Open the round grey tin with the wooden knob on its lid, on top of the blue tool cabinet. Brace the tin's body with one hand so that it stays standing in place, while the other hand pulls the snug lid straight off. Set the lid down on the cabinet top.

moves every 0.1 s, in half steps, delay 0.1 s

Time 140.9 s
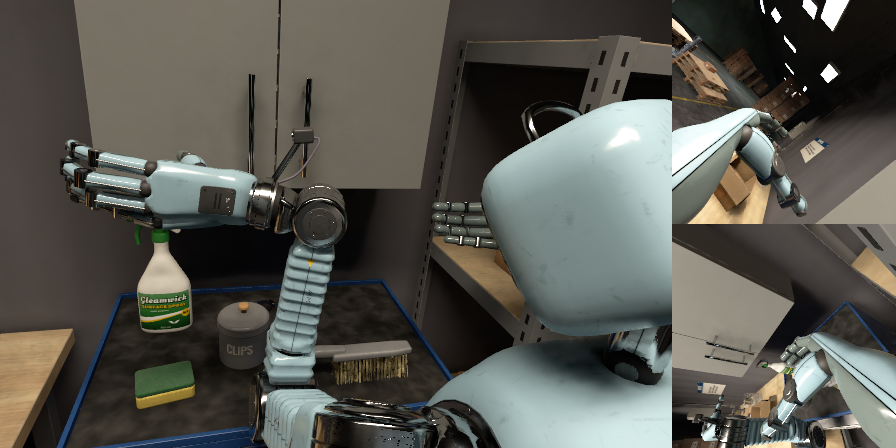C521 R555550405410484459456540581108t516523626i525655627m507655627r489656622l472656603e671586373 L439534382431492572571512569108t516477626i525345627m507345627r489344622l472344603e490618369

hold
R500494498 L500494498e516496504
R500482498e503480496 L500482498e543486508
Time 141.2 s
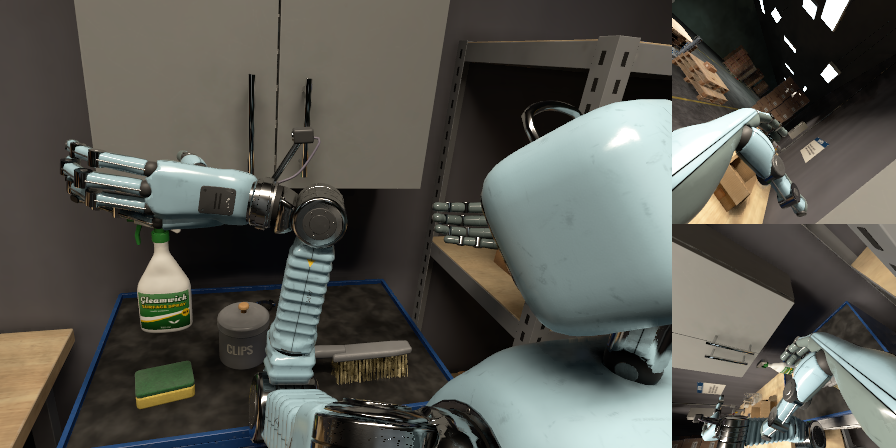C521 R555550405410484459456540581108t516523626i525655627m507655627r489656622l472656603e671586373 L439534382431492572571512569108t516477626i525345627m507345627r489344622l472344603e490618369

R500466498e503462494 L501466496e557472509
R500454498e503450494 L503454496e557456509
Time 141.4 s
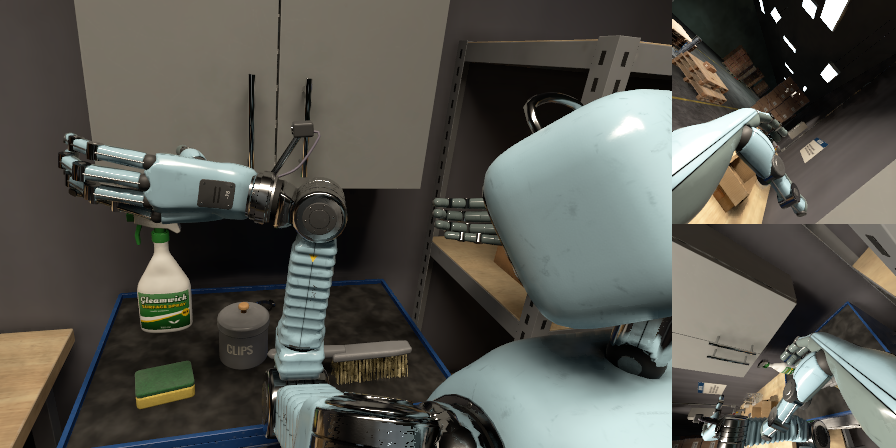C521 R555549404410484459456540581108t516523626i525655627m507655627r489656622l472656603e671584372 L439533382431492572571512569108t516477626i525345627m507345627r489344622l472344603e494617370

R500446498e503444496 L500448498e551446512
R500452500e501452496 L498454500e540452506
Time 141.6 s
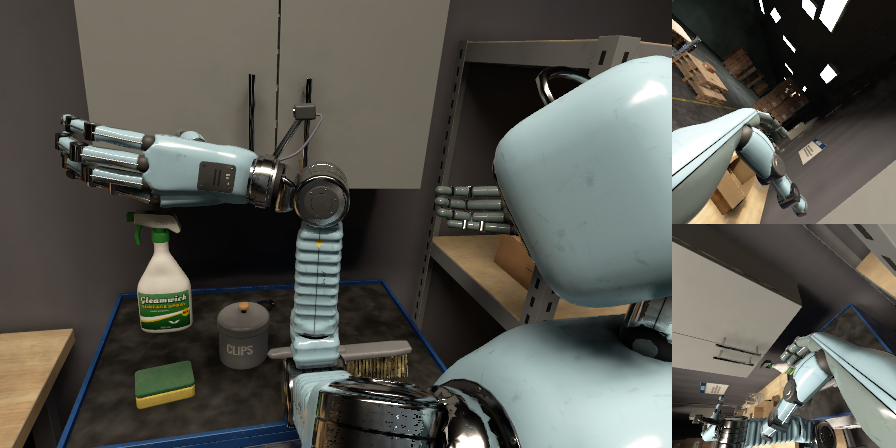C521 R555543404410484459456540581108t516523626i525655627m507655627r489656622l472656603e672578372 L439527382431492572571512569108t516477626i525345627m507345627r489344622l472344603e501612371

R500458500e501456496 L500458502e530456500
R500460500e501458496 L500460500e529458498
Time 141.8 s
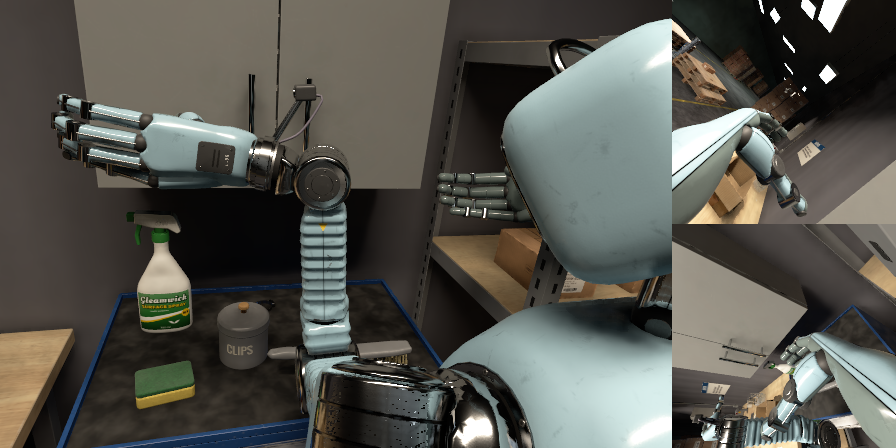C521 R555537404410484459456540581108t516523626i525655627m507655627r489656622l472656603e672573372 L439521382431492572571512569108t516477626i525345627m507345627r489344622l472344603e505606372

R500460500e501456496 L500458498e528456500
R500462500e501458496 L500462500e529458498
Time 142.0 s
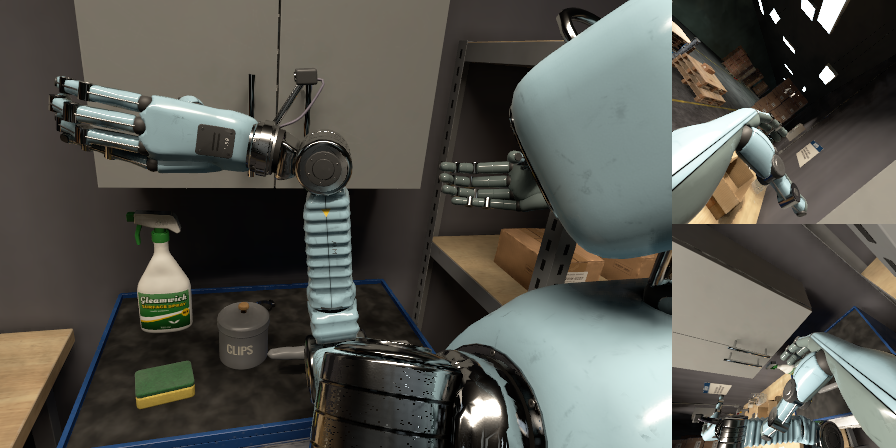C521 R555532404410484459456540581108t516523626i525655627m507655627r489656622l472656603e672568371 L439516382431492572571512569108t516477626i525345627m507345627r489344622l472344603e508601372

R500464500e501460496 L500466502e529460496
R500474500e503466492 L500474500e529468492
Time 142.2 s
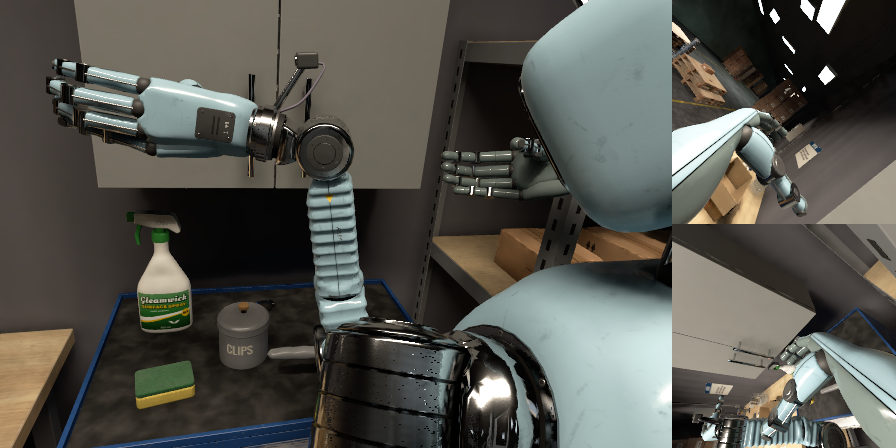C521 R555529404410484459456540581108t516523626i525655627m507655627r489656622l472656603e672563371 L439513382431492572571512569108t516477626i525345627m507345627r489344622l472344603e512596372

R500488500 L500488500e527482494
Le516494498
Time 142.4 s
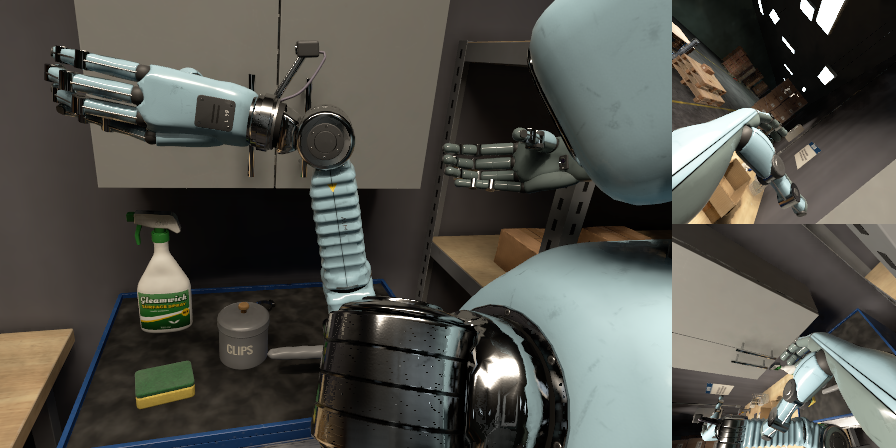C521 R555525405410484459456540581108t516523626i525655627m507655627r489656622l472656603e672559370 L439509382431492572571512569108t516477626i525345627m507345627r489344622l472344603e515592371

hold
hold
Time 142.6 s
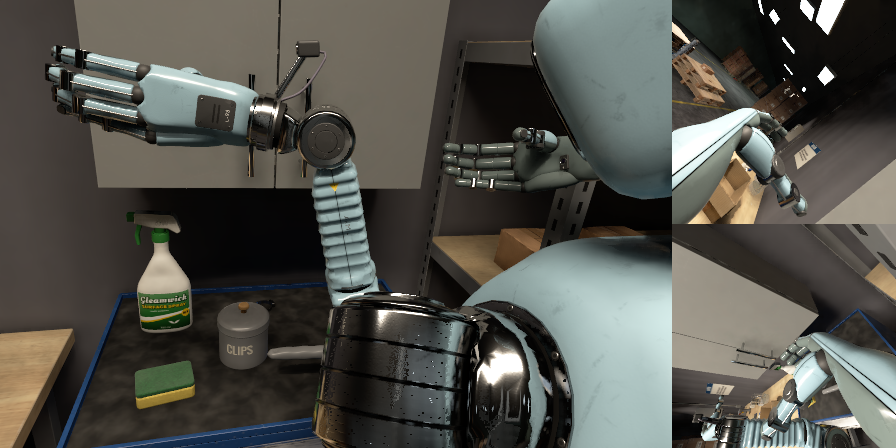C521 R555526404410484459456540581108t516523626i525655627m507655627r489656622l472656603e672559370 L439510382431492572571512569108t516477626i525345627m507345627r489344622l472344603e517592371

L498498498
hold
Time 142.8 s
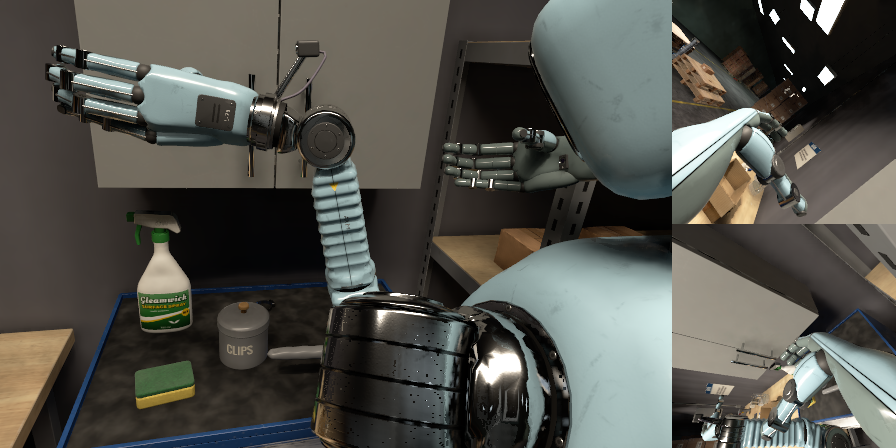C521 R555526405410484459456540581108t516523626i525655627m507655627r489656622l472656603e672559370 L439509382431492572571512569108t516477626i525345627m507345627r489344622l472344603e517592371

Ri499500500m500494501r500499500
Ri496500500m499470500r499485504l500493505
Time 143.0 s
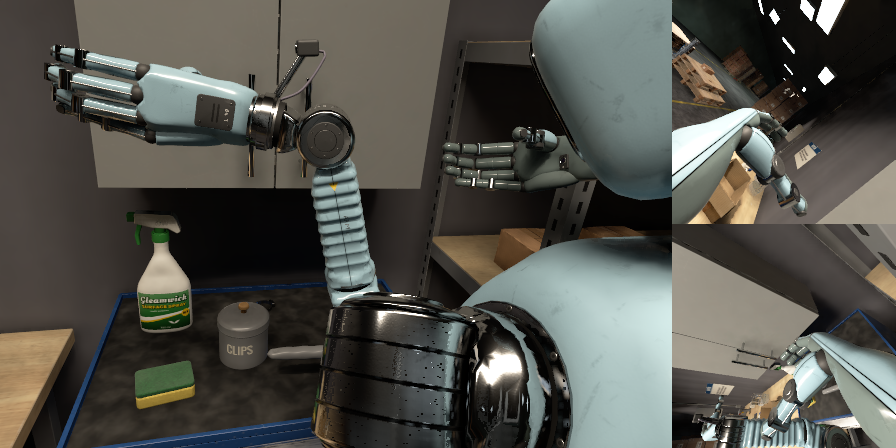C521 R555526405410484459456540581108t516523626i525655627m507655627r489656622l472656603e672559370 L439509382431492572571512569108t516477626i525345627m507345627r489344622l472344603e517592371

Ri493500500m499431482r499436494l503458517
Ri493500500m500429464r501415465l508419500
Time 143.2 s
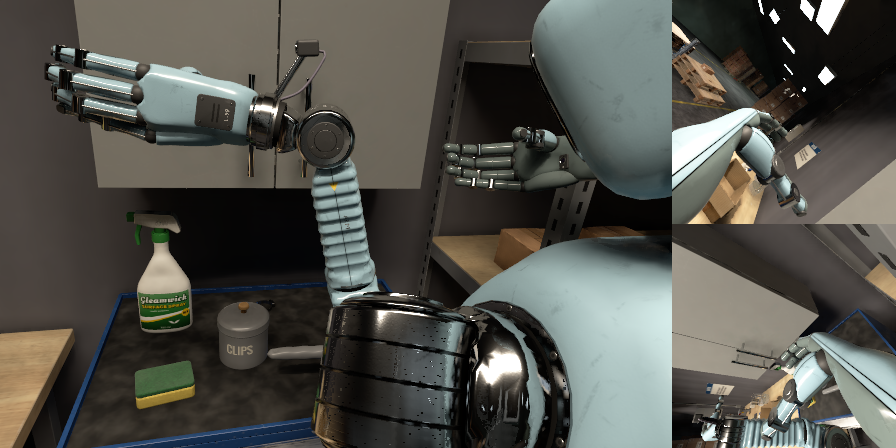C521 R555526405410484459456540581106t516523626i522655627m506635628r488646625l472651607e672559370 L439509382431492572571512569108t516477626i525345627m507345627r489344622l472344603e517592371

Rm500449456r502433451l508416461
Rm500481476r502470462l504449447
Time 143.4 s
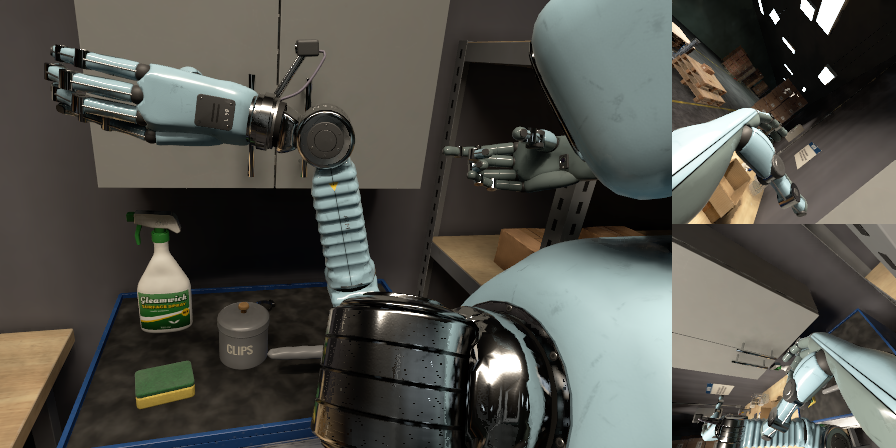C521 R555525405410484459456540581079t516523626i518655627m505581602r488579604l477591615e672559370 L439509382431492572571512569108t516477626i525345627m507345627r489344622l472344603e517592371

Rm501495491r501493484l501486464
Rm501498495r501498495l501500485
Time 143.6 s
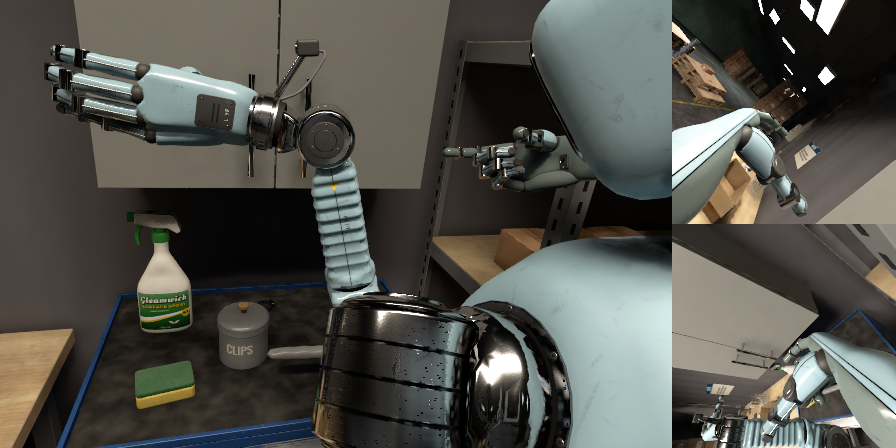C521 R555525405410484459456540581075t516522626i517655627m506571586r489566581l479560579e672559370 L439509382431492572571512569108t516477626i525345627m507345627r489344622l472344603e517592371

Rm501498495l501501495
R498500500t500501500i500497500r500499494l501500495
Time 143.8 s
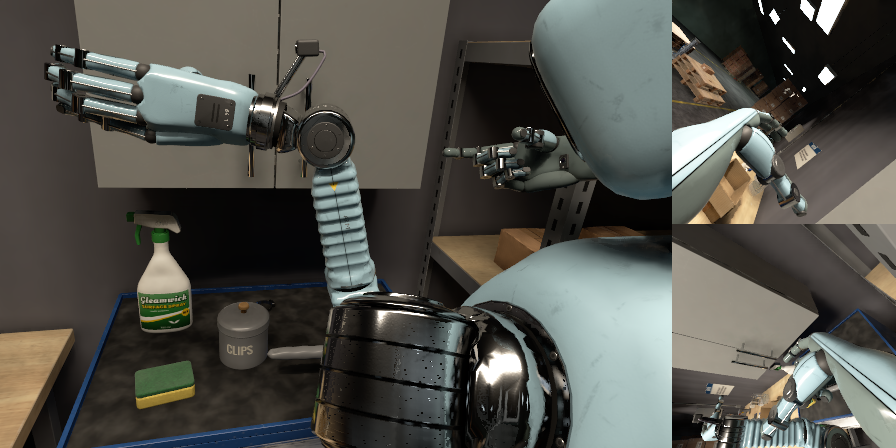C521 R555526405410484459456540581073t516523627i517655627m507570583r490564576l479560566e672559370 L439509382431492572571512569108t516477626i525345627m507345627r489344622l472344603e517592371

R488514502504500501500t500509501i500488500 L499510504496504499500e493512493
R471532506508502501500t500511500i500488500r500499497l501500499 L500526510492512499500e481528481
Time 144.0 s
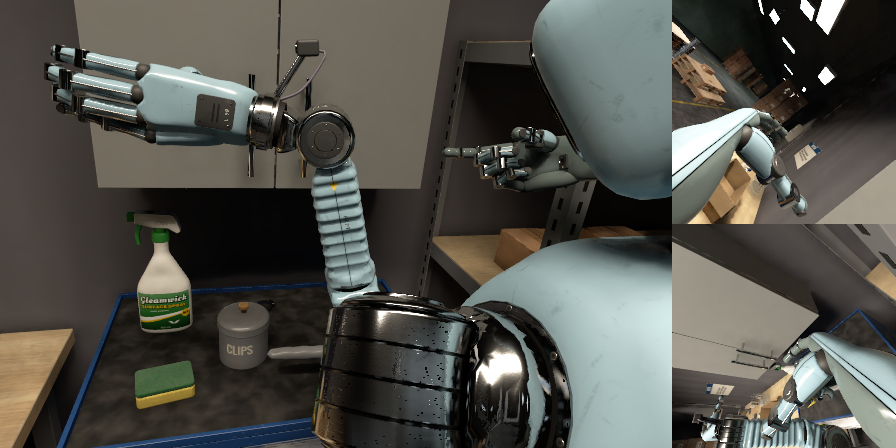C521 R555526405410484459456539581071t516524627i517653627m507569582r490564574l479561563e672559370 L439510382431492572571512569108t516477626i525345627m507345627r489344622l472344603e517592371

R456552512510502501500t500510500i500488500 L499542520488518498500e468542469
R444566512512502500500t500512500i500488500 L500556528484524498500e460552456
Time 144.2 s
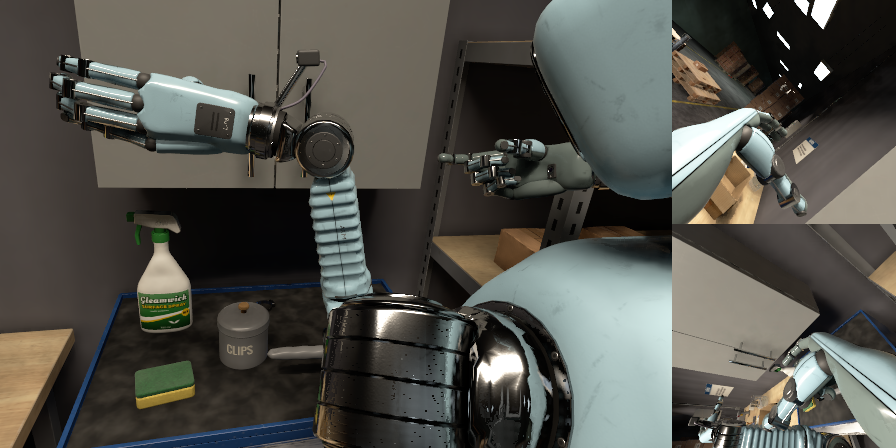C521 R551531406410485459457536583058t516532627i517644627m507569581r490563572l479561562e671560371 L439513384435495576575514564108t516477626i525345627m507345627r489344622l472344603e515594369

R440576511514504500500i500488500 L501566533482528497500e448558444
R440578509514504500500i500488500 L503572535482528497500e435558434
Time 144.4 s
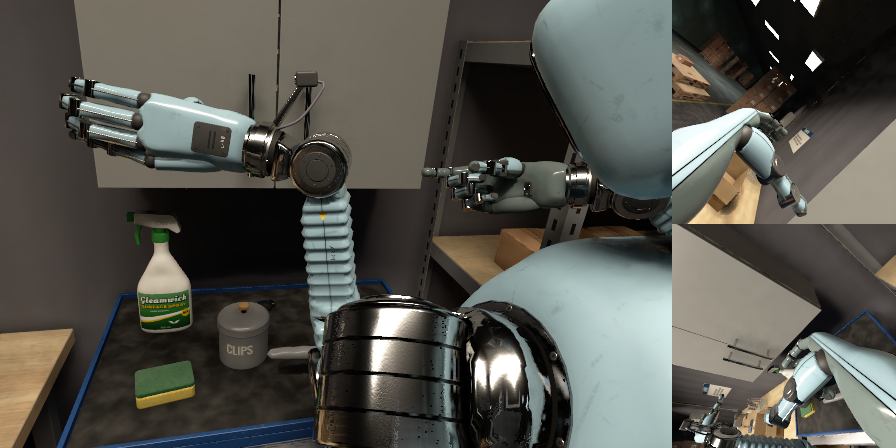C521 R544538407410487459457532584048t516538627i517636627m507569581r490563572l480561563e668564374 L440520388443501582581518556108t516477626i525345627m507345627r489344622l472344603e511600364

R440580507514504500500t500504499i499488500 L503574537482528497500e426554424
R441582503512506500500t500505499i499488500 L504576539482530497500e422546415
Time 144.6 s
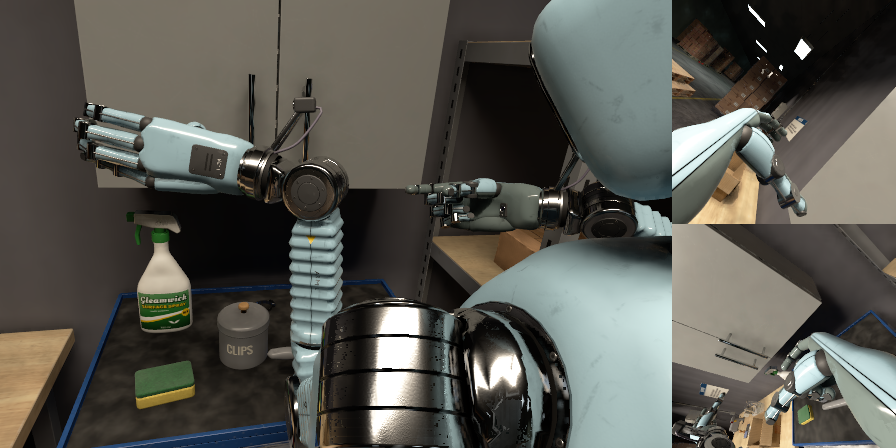C521 R538547408409489459458527586042t516540628i517629627m507569581r491563572l480561563e662573378 L440529392452507587586520546108t516477626i525345627m507345627r489344622l472344603e504607357

R441584499512506500500t500508500i500495500 L505576537482530497500e430538413
R444584498510506498500t500511500i500495500 L503576535480530497500e460534419
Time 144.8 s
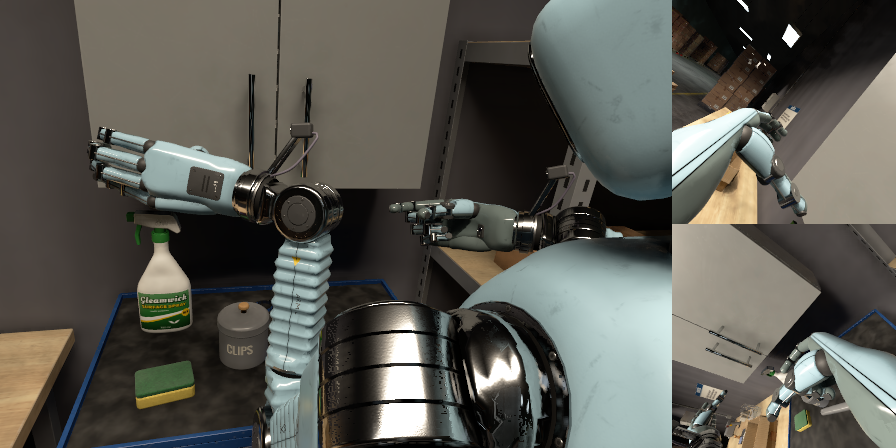C521 R531557409409491460459522588036t516543628i516621627m507569581r491563572l480561563e655584379 L441538397462513592591522535108t516477626i525345627m507345627r489344622l472344603e495612347

R446586496509506497500t500511500 L505574533482530497500e483532427
R449588492509506497500t500512499 L505570531482530499500
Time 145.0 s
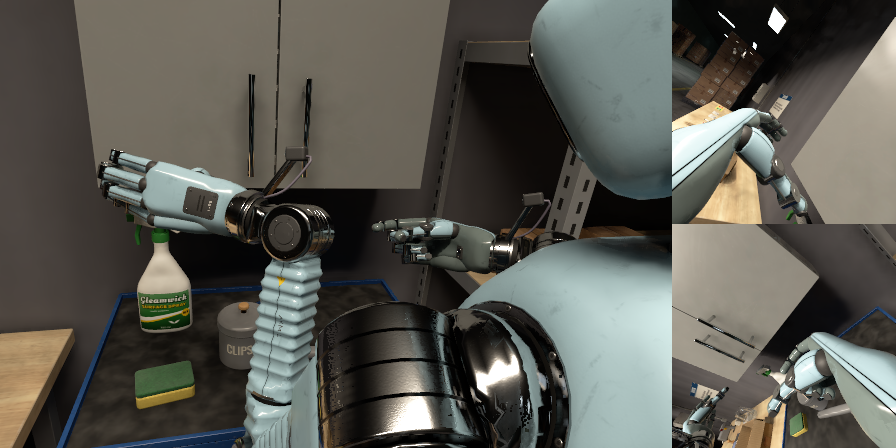C521 R525566409408493462461519590029t517549628i516620627m507570582r491563572l480561563e648594377 L442547401472520594594523523108t516477626i525345627m507345627r489344622l472344603e490616338

R449588488507506495500t499500500i500497500m500499499r500500499 L504568529482530499500
R449586486505508491500t499501500i501500500m500499500 L500564526484530500500
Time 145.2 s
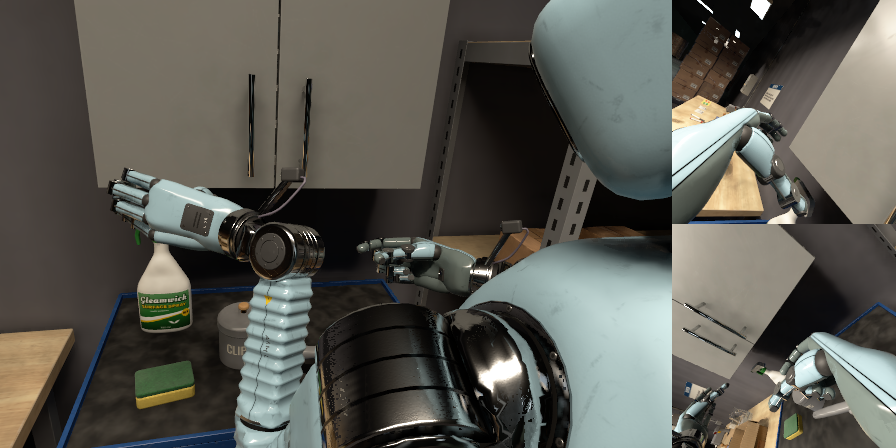C521 R519576408407495463463516591022t517555628i516618627m507570582r491563572l480561563e642603373 L443555405483527595596525510108t516477626i525345627m507345627r489344622l472344603e489619331

R448584484502510486500t499501500i500499500 L501560522486530500500e472508433
R444580483501510480500t499505500i500498500m500499497r500500497l500500498 L503556519484530500500
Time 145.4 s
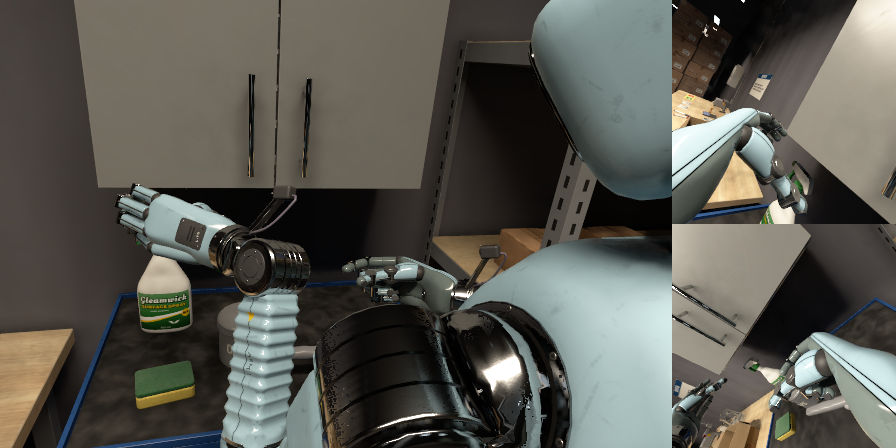C521 R513586406406499466466516593023t517554628i516617627m507569582r491563572l480561563e636611368 L444562407494532594597525498108t516477626i525345627m507345627r489344622l472344603e488621324

R441566489502510474500i500498500m500499496r500499496l501500497 L503552519484530500500
R440550497504510470500t499504499i500501500m500499500r499500500l501500501 L503550519484530500500
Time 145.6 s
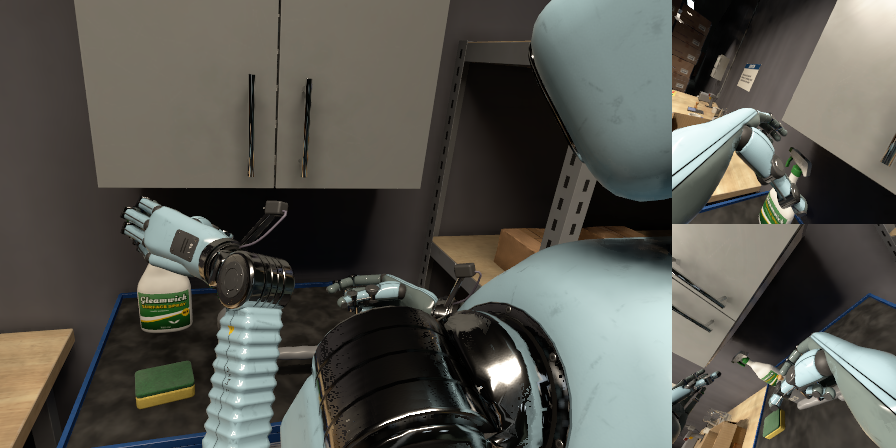C521 R507594405405507469471518594020t517556628i516616627m507570581r491563571l479561561e629616364 L445569409505538592596524485108t516477626i525345627m507345627r489344622l472344603e484621317

R443534504507510467500r500500502l501500502e421500527 L504550517484530502500
R445520506507508467500r500501502e421486539 L504550515486530502500
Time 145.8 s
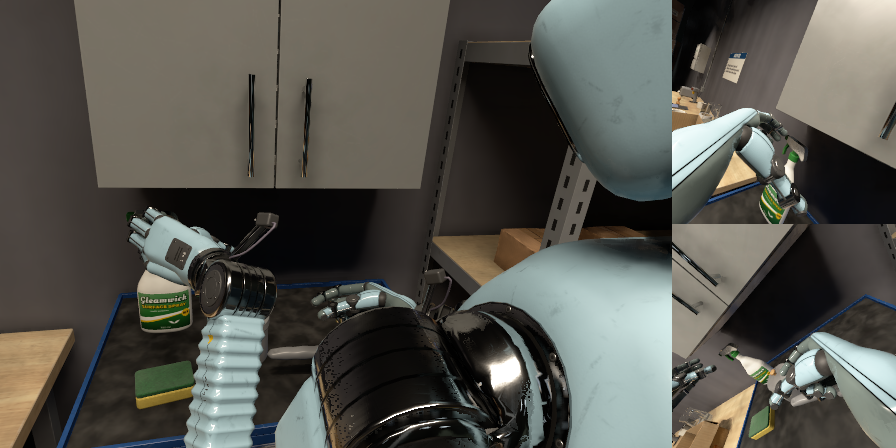C521 R500600405406519473477519595019t517558628i516616627m507570581r490562571l480561561e620618364 L446575411515544589593523473108t516477626i525345627m507345627r489344622l472344603e480621311

R448508510509506467500i500501500e421478543 L506548515486530500500
R452502513511506467500e421472543 L506548515484530500500
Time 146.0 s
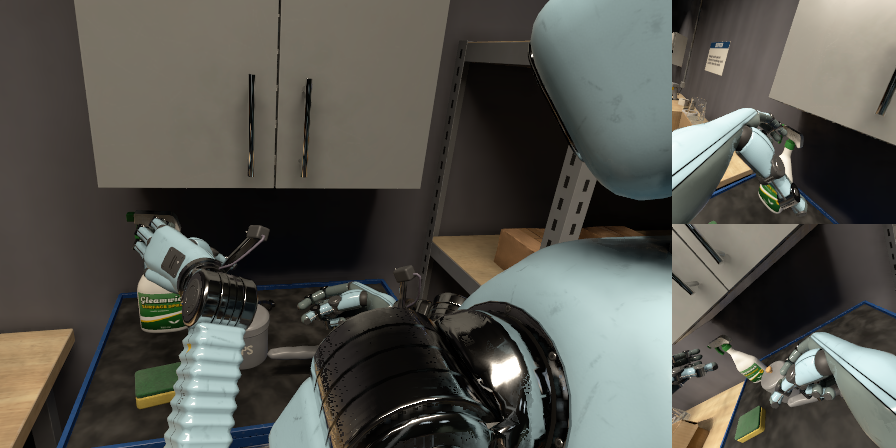C521 R494602406408532477482519597018t517559627i516617627m507570581r491563572l480561562e612617368 L447581413525549583589521461108t516477626i525345627m507345627r489344622l472344603e476619305

R453496515513506468500e426460552 L506550513484530500500
R453490515515506468500t499500500e430444562 L508550513484528502500
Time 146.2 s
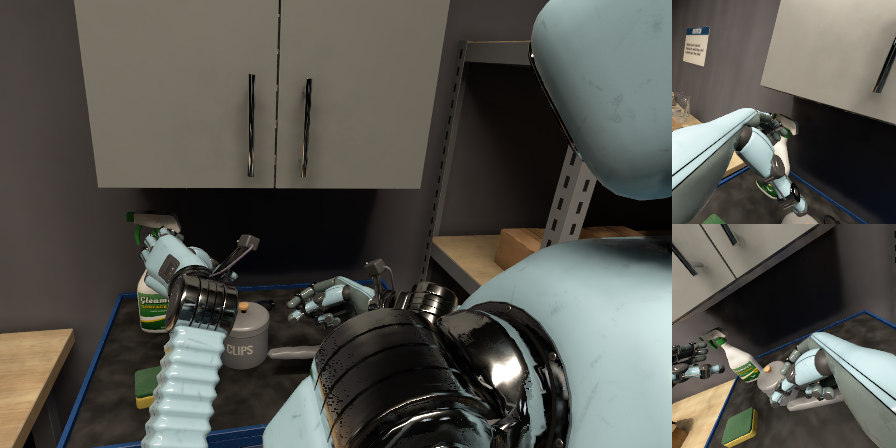C521 R489603408412544481486516598017t517560627i516618627m507570581r491563572l480561563e603614373 L448587414534554577584518449108t516477626i525345627m507345627r489344622l472344603e471616300

R457486518515504468500e433440555 L508550515484528502500
R459484518515504470500e434446539 L508548517486528500500
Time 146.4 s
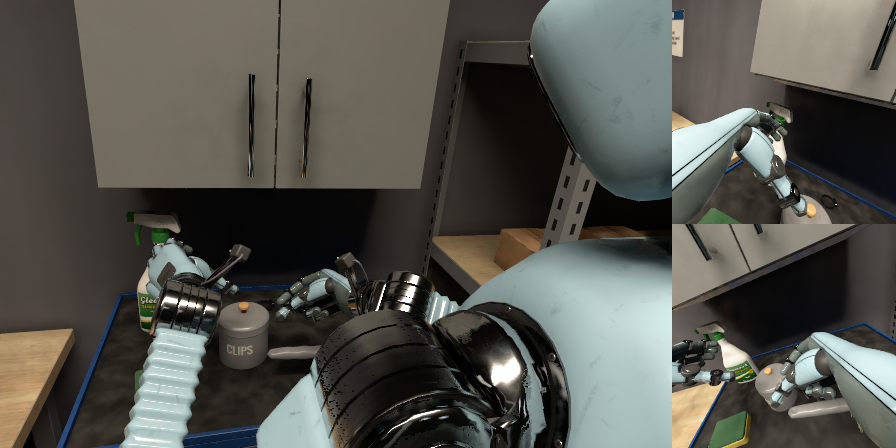C521 R484602410418555485490512599018t517559627i516618627m507570581r491563572l480561563e595608380 L450593415542559569578515440108t516477626i525345627m507345627r489344622l472344603e466612296

R463482515514502474500 L508546513486524500500
R470482512513502478500 L506540511488522500500
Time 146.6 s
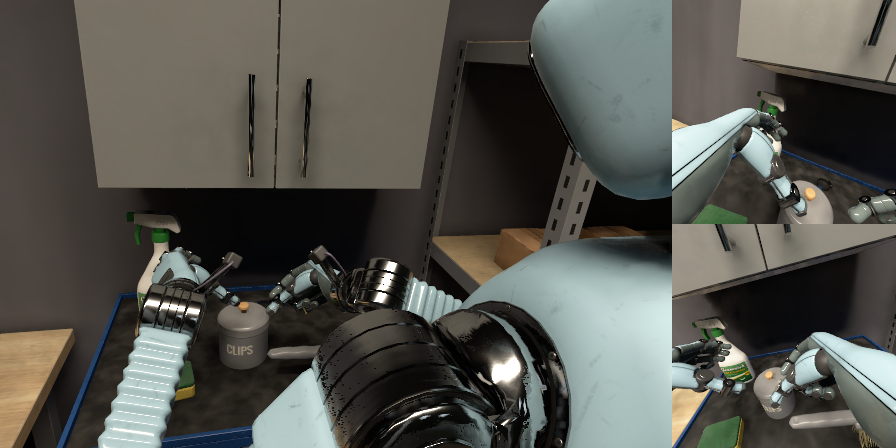C521 R480601413425565490493507599018t517559627i516618627m507570581r491563572l480561563e588602384 L451598417549563561571511431108t516477626i525345627m507345627r489344622l472344603e462608294

R478484511511502481500 L504532511492518501500
R483486508508502485500 L503524509494512501500
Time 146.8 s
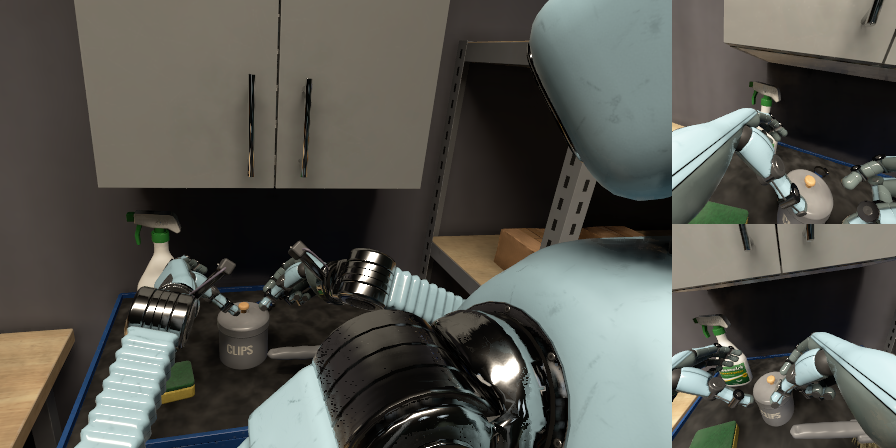C521 R477600414430571494494503600018t517559627i516618627m507570581r491563572l480561563e582598386 L452603418553565554565508425108t516477626i525345627m507345627r489344622l472344603e458604294

R489490504505500491500 L501514504496506501500
hold
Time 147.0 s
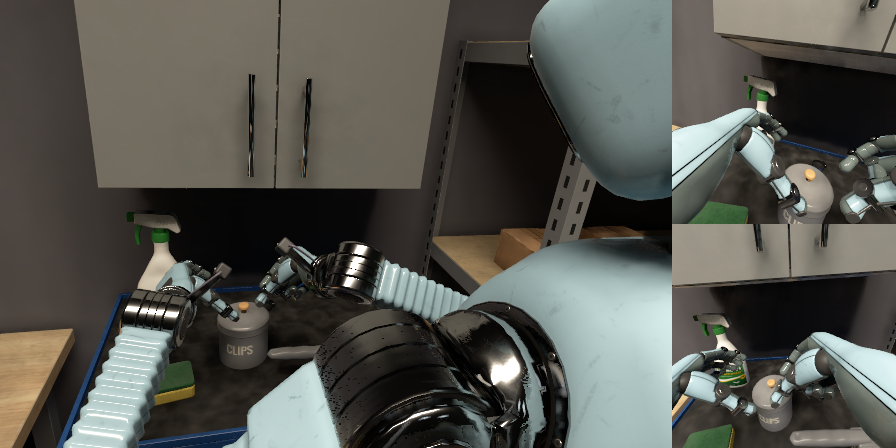C521 R475598415434575496494501600018t517559627i516618627m507570581r491563572l480561563e578594387 L452606418555567550562507422108t516477626i525345627m507345627r489344622l472344603e456602294

hold
L502498500500500500500
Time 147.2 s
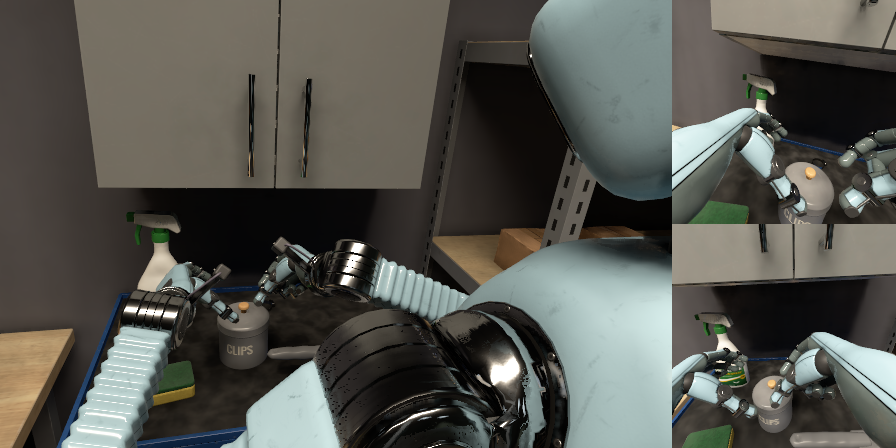C521 R475598415434575496494500600018t517559627i516618627m507570581r491563572l480561563e577593387 L452606418555567550562507422108t516477626i525345627m507345627r489344622l472344603e456602294

hold
R499502504 L500506502
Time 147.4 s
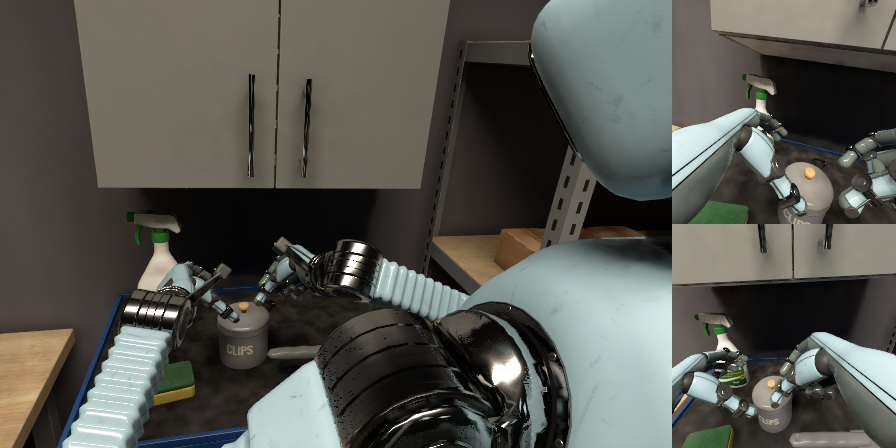C521 R475598415434575496494500600018t517559627i516618627m507570581r491563572l480561563e577594387 L453606418555567550562507422108t516477626i525345627m507345627r489344622l472344603e456602294

R496508512 L497530504
R493512521 L499554508500502500500
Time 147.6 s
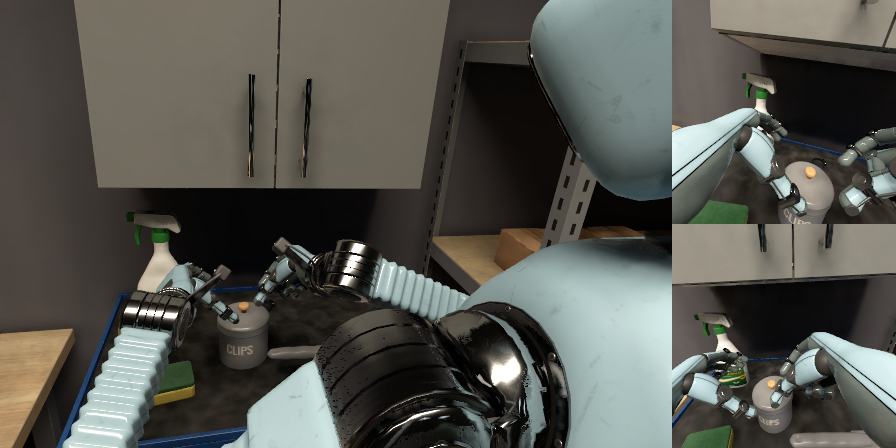C521 R475599416434575496494500600018t517559627i516618627m507570581r491563572l480561563e577594387 L452607419555567550562507422108t516477626i525345627m507345627r489344622l472344603e456602294

R492518529 L500570512503506496500
R489520533 L504576515505510495500
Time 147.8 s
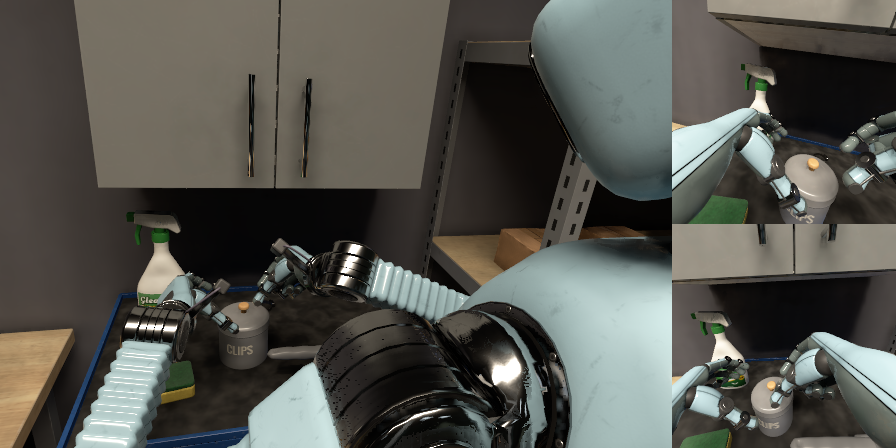C521 R474600418434575496494500600018t517559627i516618627m507570581r491563572l480561563e577594387 L452614420556567549561507421108t516477626i525345627m507345627r489344622l472344603e457603294

R489522533e499494504 L510574516505514495500
R490520529e499494504 L517566519505514493500
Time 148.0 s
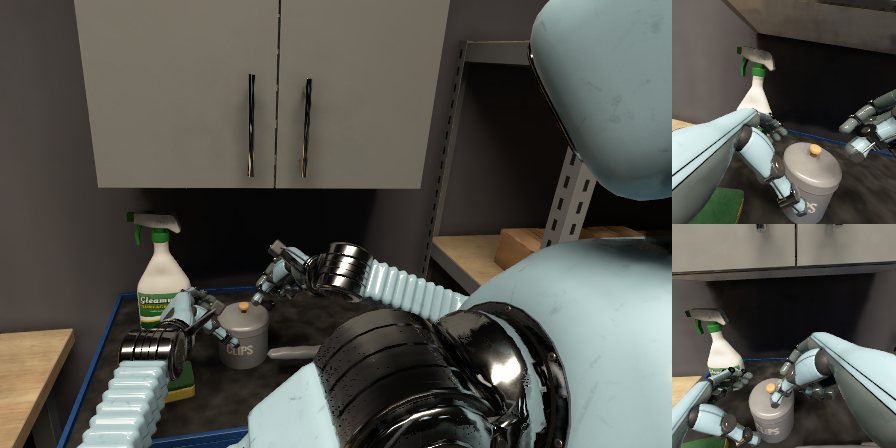C521 R473602421434575496494500600018t517559627i516618627m507570581r491563572l480561563e577593387 L453621421559565548558507419108t516477626i525345627m507345627r489344622l472344603e457604294

R492520525e500498502 L521554519505512493500
R495518521e498500500 L523540520503510494500e482480526
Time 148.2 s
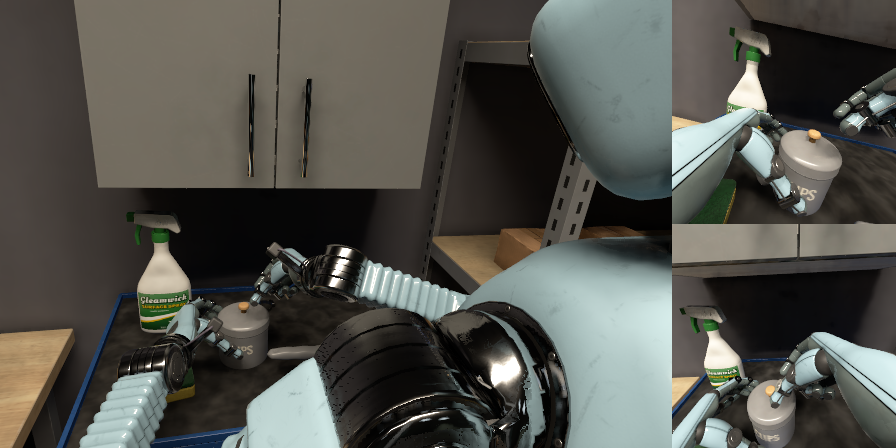C521 R471605425434575496494500600018t517559627i516618627m507570581r491563572l480561563e577593388 L456630424565561545553507415108t516477626i525345627m507345627r489344622l472344603e455602296

R495514518e498500500 L522524517503508496500e486486524
R496510512e498500500 L518512513502506498500e498496516
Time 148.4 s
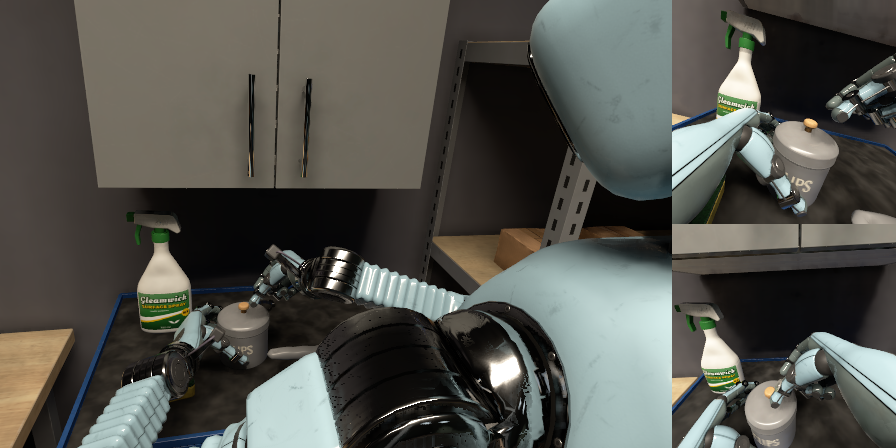C521 R470607428434575496494500600018t517559627i516618627m507570581r491563572l480561563e577593388 L458633426567560543549507413108t516477626i525345627m507345627r489344622l472344603e453600299

R499506506 L509506505
hold
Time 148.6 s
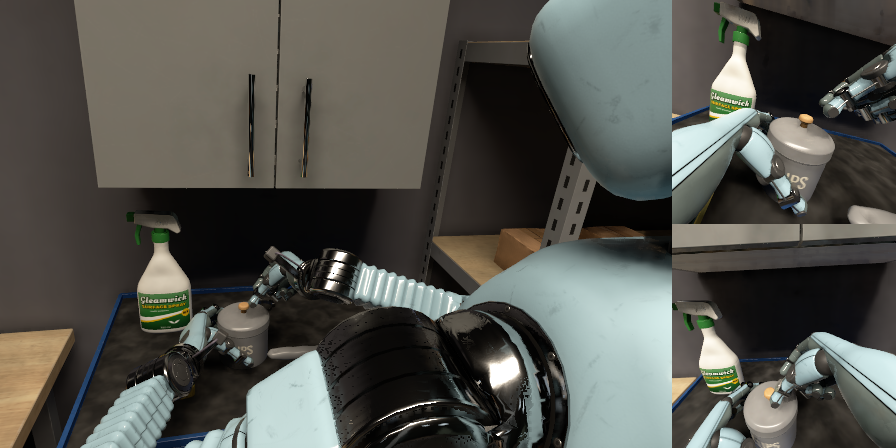C521 R470608429434575496494500600018t517559627i516618627m507570581r491563572l480561563e576592388 L460635427569559543548508412108t516477626i525345627m507345627r489344622l472344603e453599301

hold
hold
R490510499t499505499i500495500 L504500499t500495500i500505500m500505500r500505500l500503502
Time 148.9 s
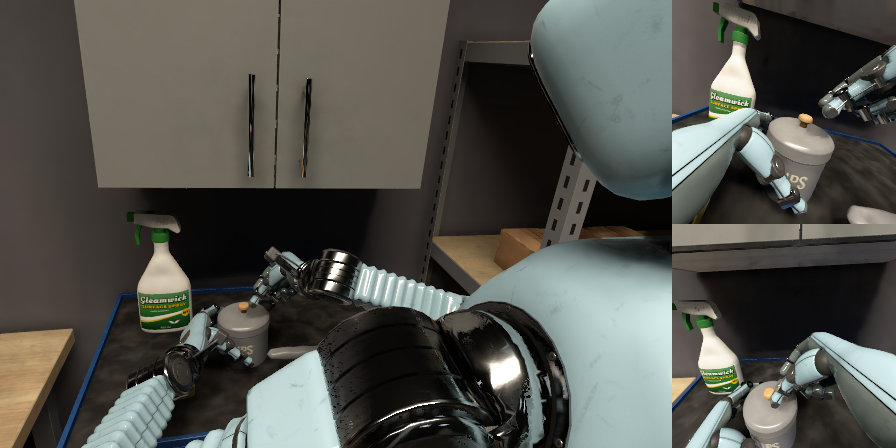C521 R470609429434575496494500600018t517559627i516618627m507570581r491563572l480561563e576592388 L460635427569559543548507413108t516477626i525345627m507345627r489344622l472344603e453600301

R478520497 L509500497
R476524496t499505499i500495500 L508498499500500498500t500495500i500505500m500505500r500505500l500503502
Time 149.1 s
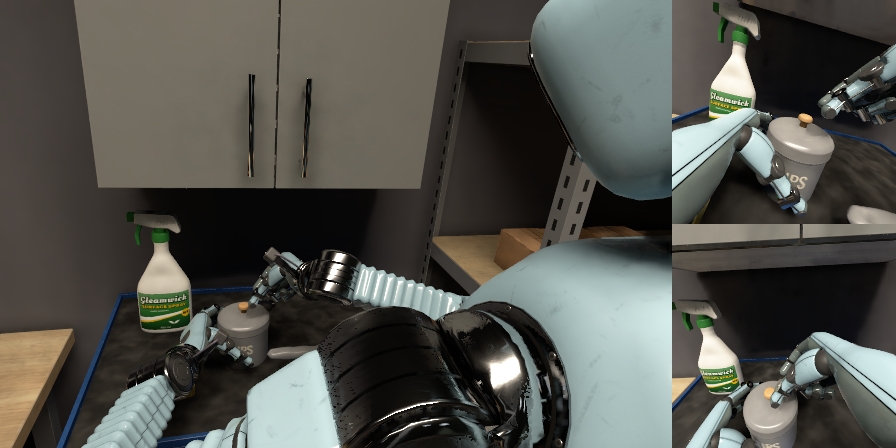C521 R469610429434575496494500600017t517560627i516617627m507570581r491563572l480561563e576593387 L460635427568559542548507413108t516476626i525346627m507346627r489345622l472345604e453600301

R484524498t499505499i500495500 L504498499t500496501i500505500m500505500r500505500l500506501
R492522499t499505499i500495500 Lt500496502i500505500m500505500r500505500l500506501
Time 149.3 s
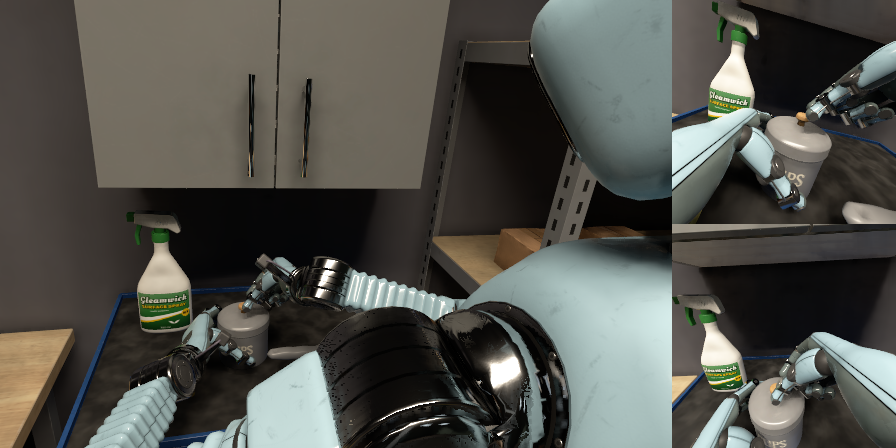C521 R466612429434575496494500600011t517563627i516613627m507570581r491563572l480561563e573593386 L461635427569559543548507413106t516472626i525350627m506350627r489349622l472347605e454600301

R498516500t499505501i500495500 Lt500496500i500505500m500505500r500505500l500505500
R500510500t499505500i500495500 Lt500494499i500505500m500505500r500505500l500504499
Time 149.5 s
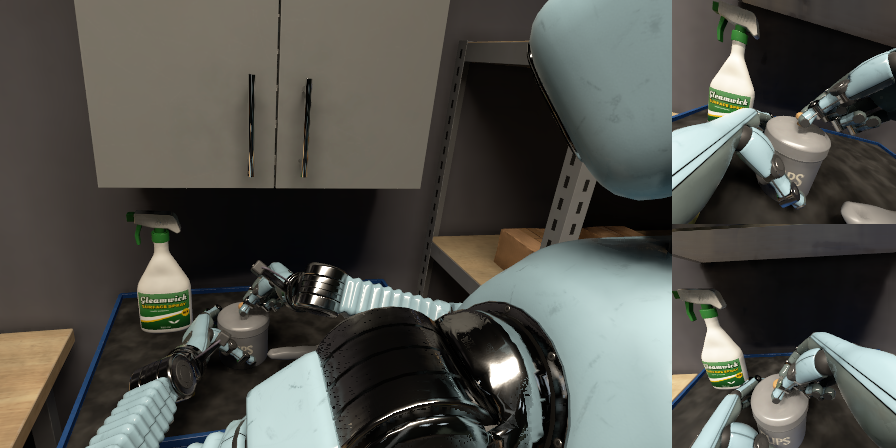C521 R465614429434575496494500600008t517565627i516611627m507570581r491563572l480561563e572593385 L461635427569559543548507413102t516471627i525352627m506352627r489352622l472351607e454600300

Rt499505500i500495500 L502500500t500495499i500501500m500505500r500505500l500504500
R500502498t499503500i500495500 Li500499500m500505500r500505500l500505500
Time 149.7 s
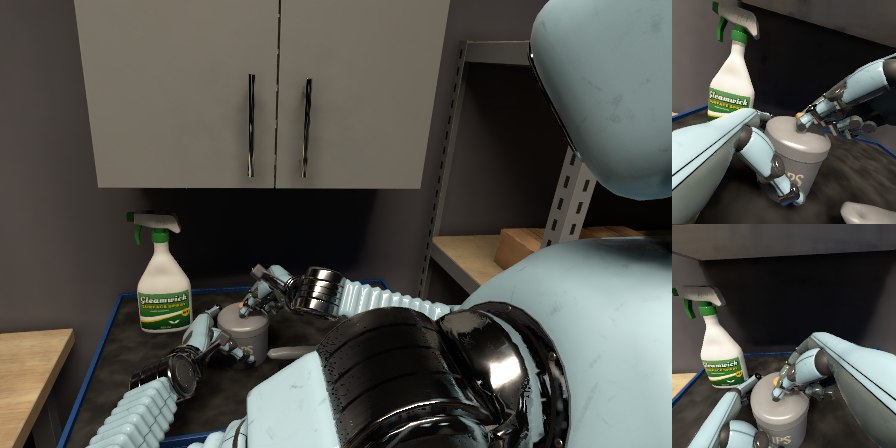C521 R465616429434575496494500600003t517569627i516608627m507569582r491563572l480561563e572594384 L461635427569559543548507413095t516467627i525356627m506356627r489355622l472355606e454600300

Rt499500501i500495500 Lm500500501r500505500l500505500
Rt499499500i500499500 Lt500496501i500503500m500502500l500501500
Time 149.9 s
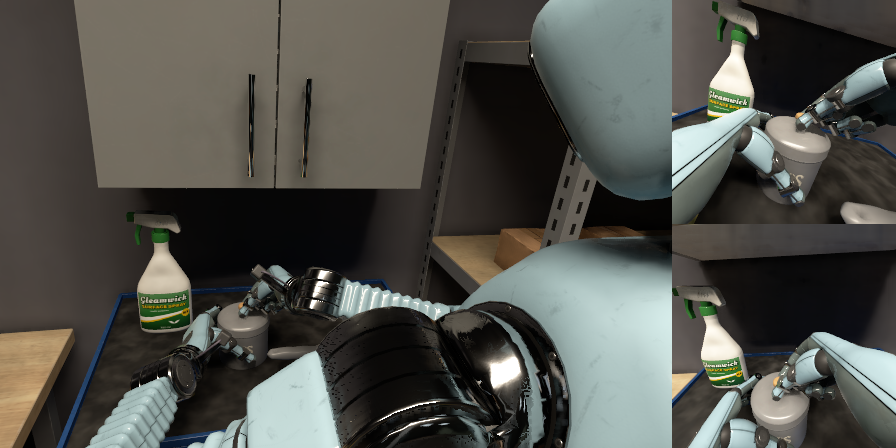C521 R465616429434575496494500600001t517570627i516607627m507569582r491563572l480561563e572594384 L461635427569559543548507413096t516468628i525355627m506356627r489359622l472358606e454600301

Rt499502499i501495499m500501498r500500498l500500499 L500498502t500493504i500509502m500506501r500501500
Rt499507498i502490498m501499496r500499496l501500497 Lt500488504i499512502m500509501r500502501
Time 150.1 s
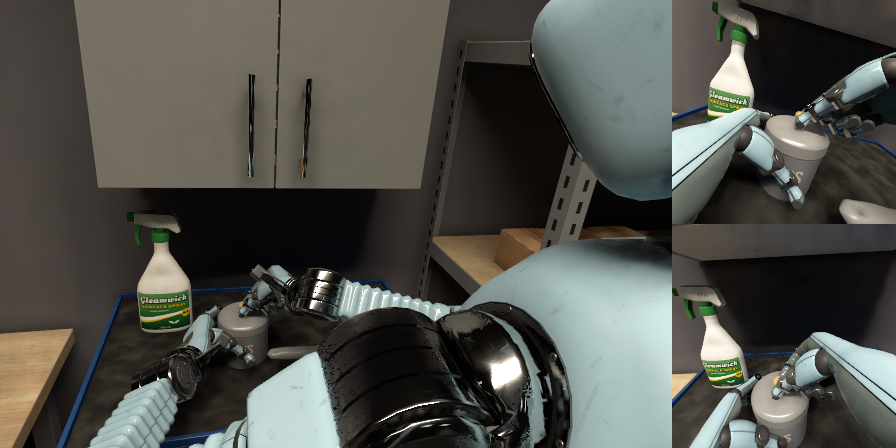C521 R465616429434575496494500600000t518571628i516606627m507568582r491563572l480561563e572594384 L462635426569559543548507412100t516470626i525353627m506354627r489360622l473361606e454600300

Rt499512497i502486497m501499496l501500496 Lt500488502r500503501
Rt499510498m501499496r500500496 Li500509502
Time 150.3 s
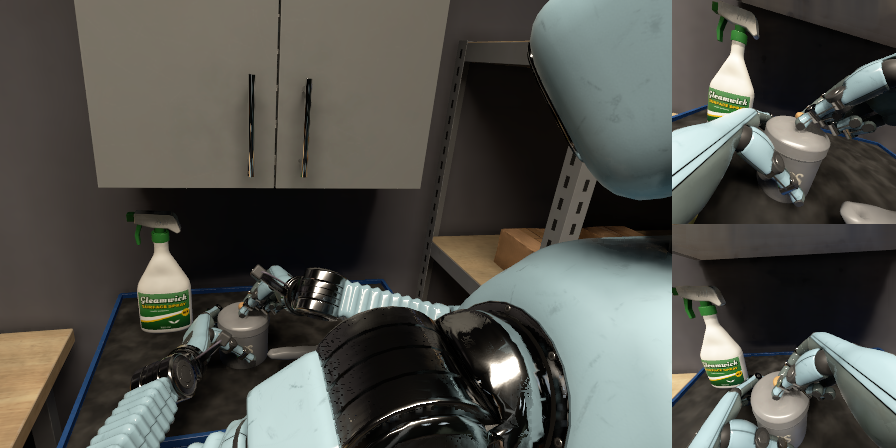C521 R465616429434575496494500600000t518570627i517605627m507569582r491563571l479561562e572594384 L461635427569559543548507413094t516467629i525355627m506356627r489361622l472359606e454600300

Ri502486498m501499496r500500496l501500497 Lt501492501m500506500
Rt499509496i502487498m501499496r499500496l501500497 Lr500501500
